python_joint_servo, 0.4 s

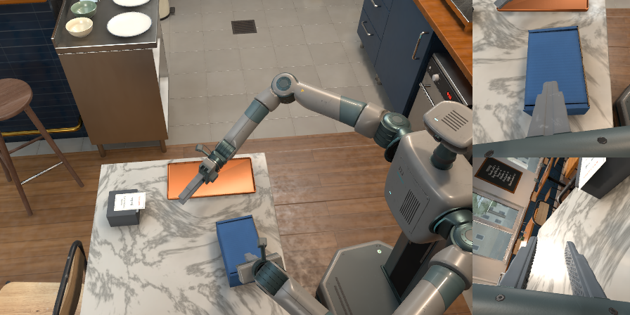R joints 96 49 -125 82 -104 -21 94, 850 -269 110, 77 61 -18, 4 -32 -95, 44. L joints 80 35 -65 89 -76 73 -33, 682 55 169, 6 -67 -74, -100 -9 0, 0. Torso joints 621. Base. Camera 870 715 1439, -15 -64 -75, -97 23 -1
right.servo_j([1.678, 0.850, -2.185, 1.432, -1.821, -0.368, 1.645])
right.gripper.move(0.044)
left.servo_j([1.403, 0.603, -1.137, 1.556, -1.327, 1.279, -0.577])
left.gripper.move(0.000)
torso.move(0.621)
base.move(0.000, 0.000, 0.000)

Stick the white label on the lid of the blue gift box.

right.servo_j([1.695, 0.767, -2.204, 1.291, -1.705, -0.237, 1.924])
left.servo_j([1.404, 0.602, -1.137, 1.555, -1.326, 1.281, -0.577])
